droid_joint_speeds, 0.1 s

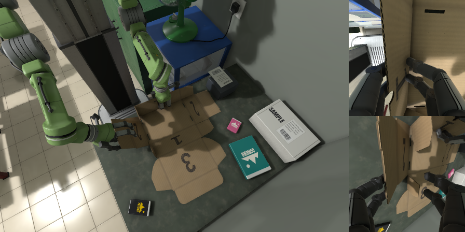R joints 0 -35 70 55 64 -98 -60, 445 -57 109, 13 56 -82, 1 82 57, 66, tips 18 -42 147, 18 41 146, -18 41 147, -18 -44 147. L joints -6 -28 27 93 37 -113 -142, 342 170 23, 1 -1 -100, 100 -8 1, 0, tips 18 4 145, 18 -9 146, -18 -10 146, -18 4 146. Torso joints 827. Base. Camera 726 -10 799, -35 23 -91, 51 86 2

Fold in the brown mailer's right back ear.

[-0.40, -0.06, 0.21, 0.09, -0.10, 0.03, 0.46, 0.48, 0.000, 0.000, 0.000, 0.000, 0.000, 0.000, 0.000, 0.000, 0.000, 0.000, 0.000, 0.000, 0.00, -0.01, 0.00, 0.01, 0.00, 0.00, 0.00, 1.00, 0.000, 0.000, 0.000, 0.000, 0.000, 0.000, 0.000, 0.000, 0.000, 0.000, 0.000, 0.000, 0.000, 0.000, 0.000, 0.00]
